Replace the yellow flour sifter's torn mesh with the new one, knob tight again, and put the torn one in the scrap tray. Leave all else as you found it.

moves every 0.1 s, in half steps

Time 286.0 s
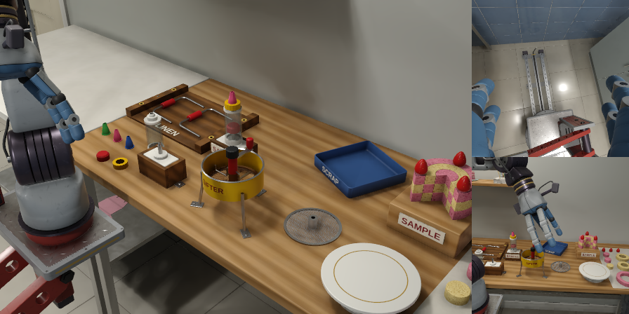C533 R424598410518584448422480440126t518426647i518574647m482574647r482426647e380560530

hold
R505504502504502498500t500504500i500496500m500496500r500504500
R514510506510506497500t500507500i500493500m500493500r500507500
R531522513520510494500t500510500i500490500m500490500r500509500
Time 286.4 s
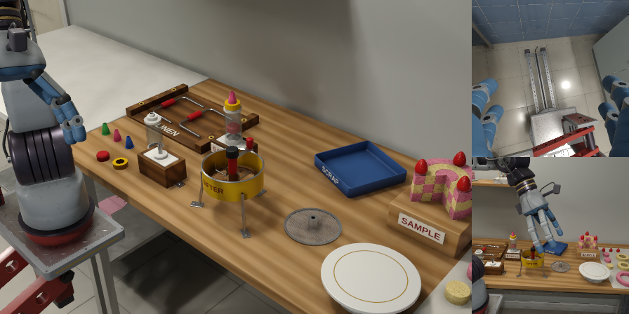C533 R426599411518586452420483442120t518432647i518568647m482568647r482432647e380560529

R547534521529516492500t500510500i500490500m500490500r500510500
R560548530536522486500t500508500i500490500m500490500r500510500
R571556538540526482500t500506500i500490500m500490500r500511500
R576562549541528479500t500505500i500489500m500489500r500511500
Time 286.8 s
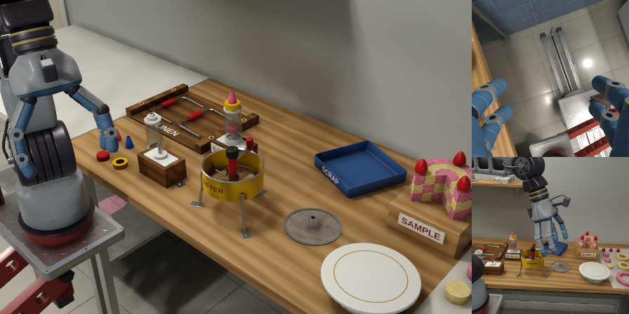C533 R439610419520594472411506454097t518442647i518555647m482555647r482445647e381558521

R577562555539526480500t500506500i500489500m500489500r500511500
R575560563534520483500t500507500i500489500m500489500r500511500
R572558566528514488500t500508500i500489500m500489500r500511500
R567554574522508495500t500508500i500489500m500489500r500511500
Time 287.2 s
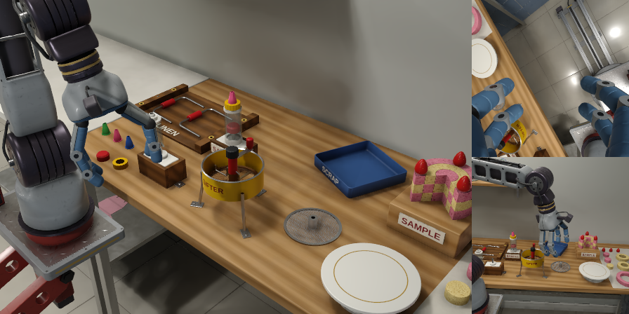C533 R454622433527596491407523470075t518451647i518542647m482542647r482458647e382558516

R561550581516500505500t500508500i500489500m500489500r500511500
R558544587510488515500t500508500i500489500m500489500r500511500
R553540594504478525500t500508500i500488500m500488500r500512500
R548536599500474527500t500509500i500488500m500488500r500512500
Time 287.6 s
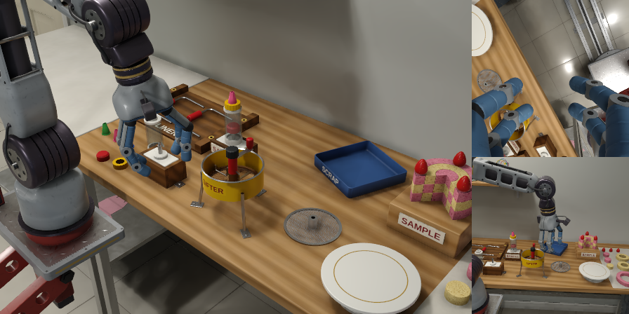C533 R465632452514599497408512462051t518462647i518528647m482528647r482472647e382558513

R546534602497476524500t500510500i500489500m500489500r500511500
R544530603497482520500t500511500i500494500m500494500r500506500
R544530603497488517500t500511499i500496499m500496499r500504499
R542530604500492513500t500511499
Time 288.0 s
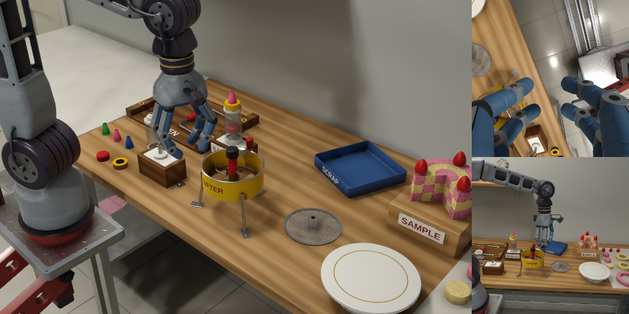C533 R473638474500600495413498452029t518475647i518520647m482520647r482480647e385557509

R542530604500496509500t500506500
R539528603503500505500t500502500
R540526605504502503500t500503499i500493498m500493498r500507498
R540526605504506500500t500502500i500499500m500499500r500501500
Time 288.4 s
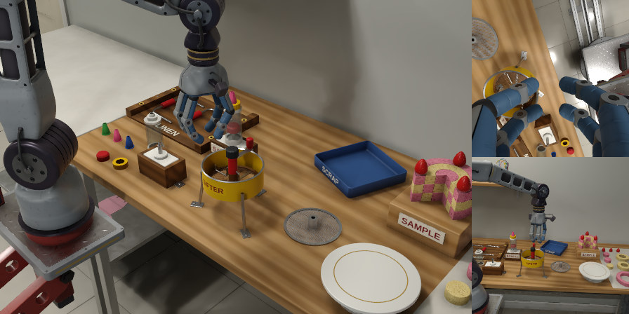C533 R481644496496600495413495451020t518481646i518517645m482517645r482483645e391557507

R542526604504508498500t500504499i500496499m500496499r500504499
R538522597505510497500t500500501i500503501m500503501r500497501
R535520590506512495500
R526520572506510495500
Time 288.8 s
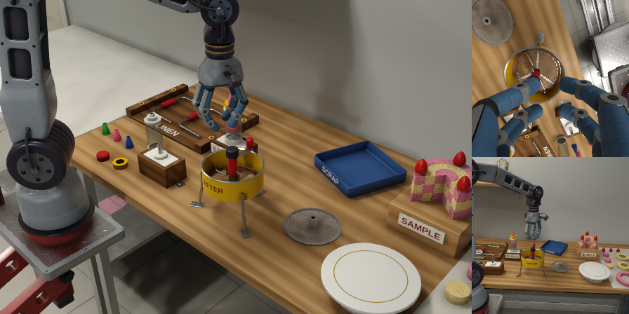C533 R488649516499600498409498458021t518481647i518518646m482518646r482482646e398558508

R518522554504508495500
R511530530
R505540515
R503544505502502499500
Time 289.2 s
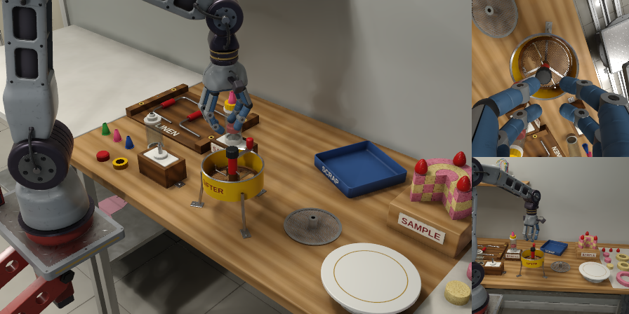C533 R490656522500600500408499460022t518481647i518519646m482519646r482481646e403558510

R501538502
R500524500
R500510500
hold
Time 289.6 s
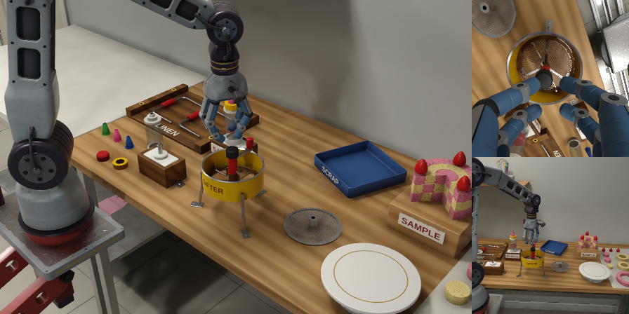C533 R490660522500600500408500461022t518481647i518519646m482519646r482481646e405559510

hold
R504516500
R508532498
R511548499
R511552499t500503499i500499500m500499500r500501500
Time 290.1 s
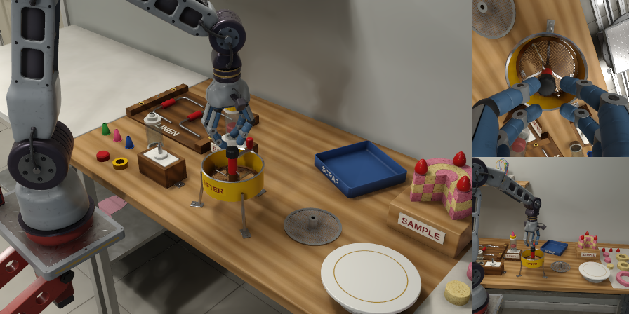C533 R492666522500600500408500461022t518481647i518519646m482519646r482481646e408559510

R509546500t500506499i500496500m500496500r500504500
R506530499t500505500
R504514500t500504500i500496500m500496500r500504500
Rt500504500i500496500m500496500r500504500
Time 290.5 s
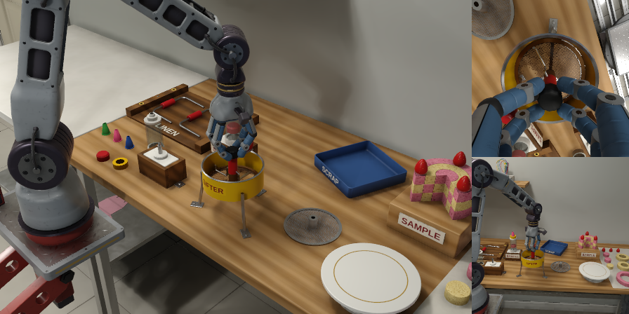C533 R493672522500600500408500461013t518486646i518516646m482516646r482484646e413560511

R500500500i500496500m500496500r500504500
Rt500501500i500499500m500499500r500501500
R500500500500492500500t500506498i500491497m500491497r500509497
R500500500500454500500t500511495i500484493m500484493r500516493
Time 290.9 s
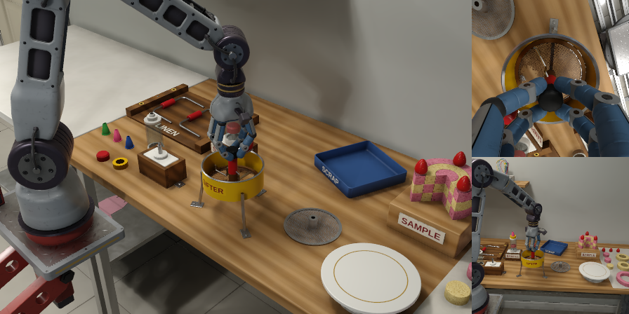C533 R493673522500600500409500459006t518490646i518512646m482512646r482489646e413560511

R500500500500412500500t500507497i500491496m500490496r500509496
R500498500500390500500i500491496r500509496
R500496500502386499500t499505498i500491496m500492496r500509496
R500496500502384499500i500490496m500493497
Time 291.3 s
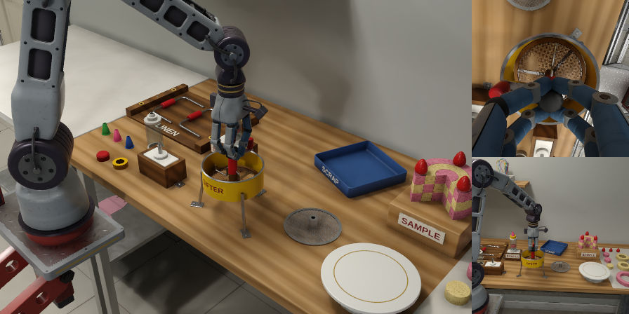C533 R493673522500600500456500410000t520496644i518509645m482504644r482492645e414561511

R502494499502384499500m500495498r500509497
R502494499502384499500
R502496499502384499500t499501500i500494498m500497498r500505498
R500496500500384500500t499500500i500496499m500498499r500503499
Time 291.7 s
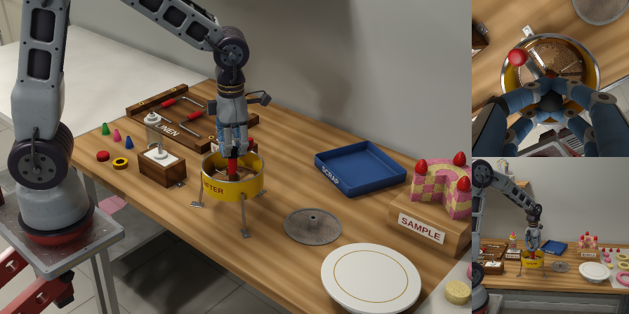C533 R493673522500600500536500407000t520495644i518507645m482505645r482493645e413560511

R501496502500384500500t499499501i500498500m500500499r500502500
R501496502502384499500t499498501i500499500m500501501r500501500
R500496500502384499500i500499500m500501501r500499500
R500496500500386500500t499498501m500501501
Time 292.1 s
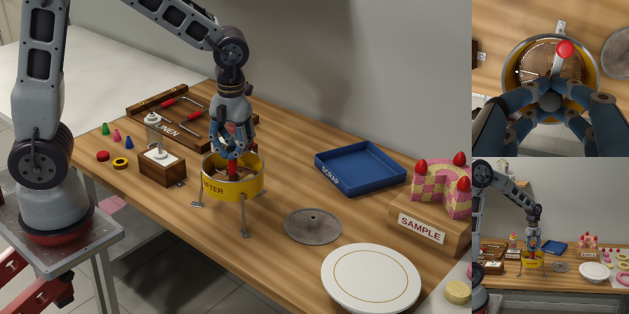C533 R493673522500600500593500463000t520493645i518508646m482506645r482493646e413560511

R500498500500386500500i500499500
R500498500500384500500i500500499m500502500
R500498500502384499500t499498500i500501500
R500498500500384500500
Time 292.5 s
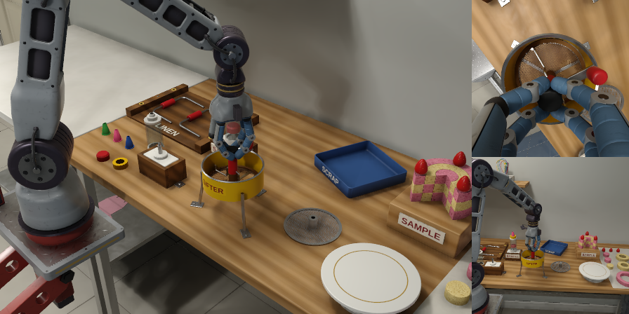C533 R493673522500600500590500543000t520493646i518509646m482507645r482492646e413560511

R500498500500386500500r500499500
R500498500500384500500m500502501
R500498500500384500500i500499500m500501501
R500498500500384500500t499500500r500501500
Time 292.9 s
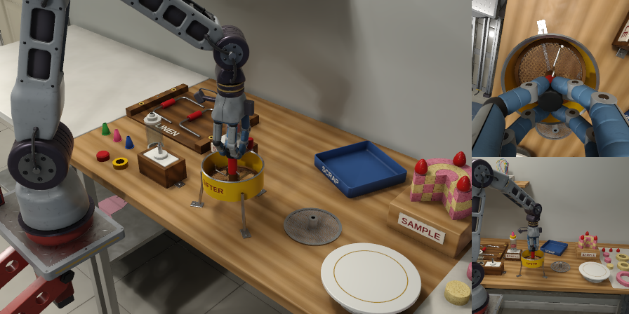C533 R493673522500600500539500592001t519492646i518509646m482507646r482491646e413560511

R500498500500386500500i500498499m500499500
R500498500503386501500m500500499
R500498500503384501500i500499500m500501500
R500498500500384500500
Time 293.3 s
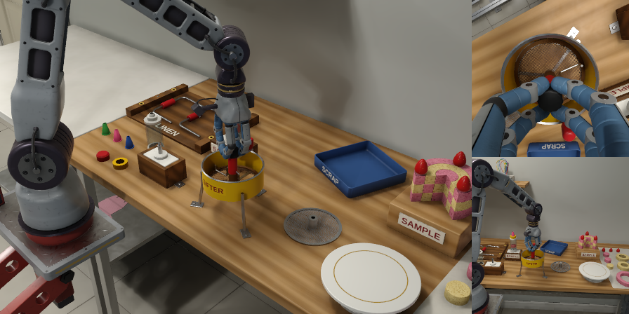C533 R493673522500600501451499587001t519492646i518509646m482507646r482492646e413561511

R500498500499384498500t499499501r500499500
R500498500500384500500t499497501i500502500m500503501r500497501
R500498500502400499500t500493501i500506500m500507501r500493501
R500498500500476500500t500491501i500509500m500510501r500491501
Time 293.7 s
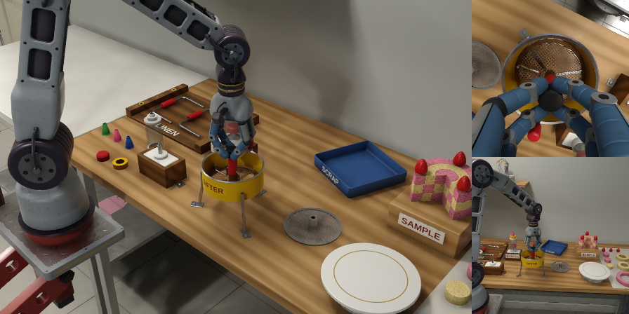C533 R493673522500600500404500526006t519489646i518511647m482509646r482489647e413560511

R500498500500560500500t500493500i500508500m500509500r500493500
R500500500500606500500m500507500
R499500498500616500500i500502500m500503500
R500500500498616501500m500501500
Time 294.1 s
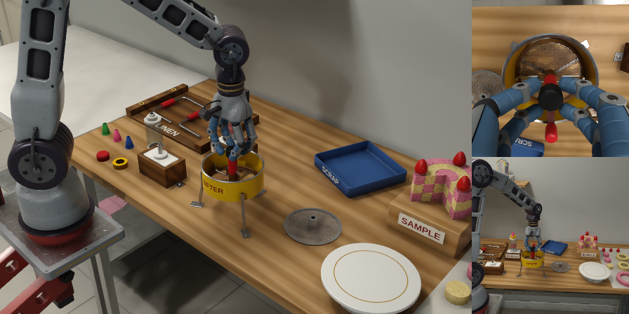C533 R493672522500600500434500575020t519482647i518518647m482519647r482483647e413560511

R500500500498616501500m500499500
R500502500500616500500
R500500500500618500500
R500500500500618500500
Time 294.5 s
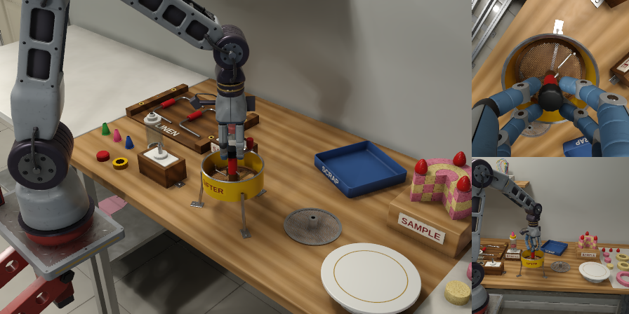C533 R493672522500600500511500599020t519482647i518518647m482518647r482482647e413560511

R500500500498616501500
R500500500500616500500
R500500500500616500500
R500500500500616500500
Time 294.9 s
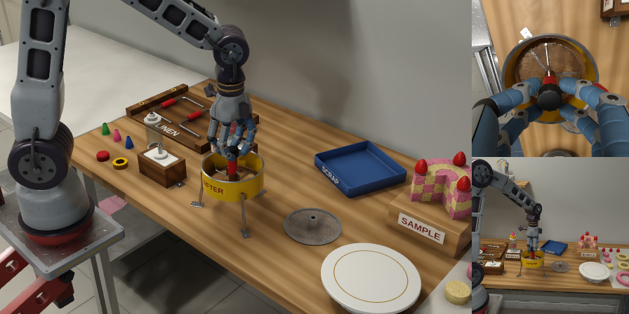C533 R493672522500600500581500559020t519482647i518518647m482518647r482482647e413560511

R500500500500616500500
R500500500500616500500
R500500500500616500500
R500500500499616503500
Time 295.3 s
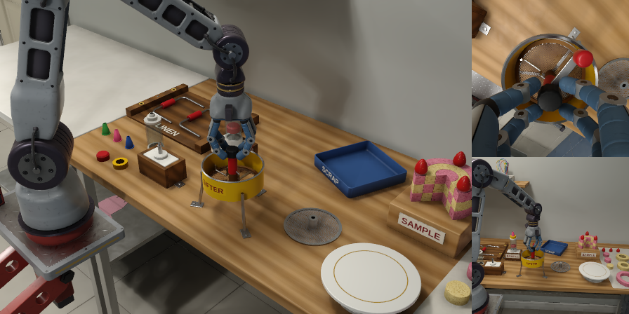C533 R493672522500600500600500491020t519482647i518518647m482518647r482482647e413560511

R500500500498616501500
R500500500500616500500
R498500501500616500500
R500500500500616500500
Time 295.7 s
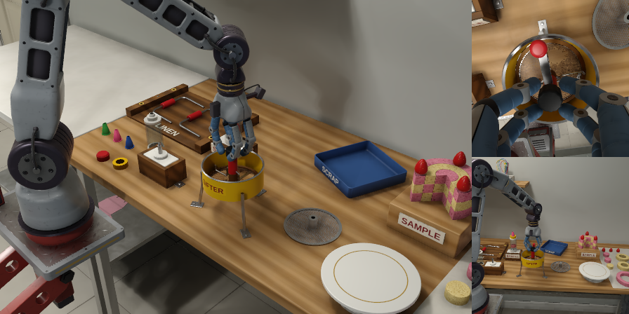C533 R493672522500600500552500415020t519482647i518518647m482518647r482482647e413560511

R500500500498616501500
R500500500498616501500
R500500500498616501500t500502500i500498500m500498500r500502500
R500500500500616500500t500505500i500495500m500495500r500505500
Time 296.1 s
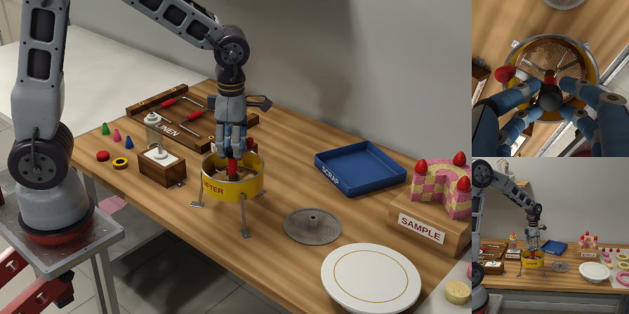C533 R493672522500600500482500402020t519482647i518518647m482518647r482482647e413560511

R500500500500610500500
R500500500500572500500t500505500i500495500m500495500r500505500
Rt500501500i500498500m500499500r500502500
Rt500506497i500490496m500490496r500510496
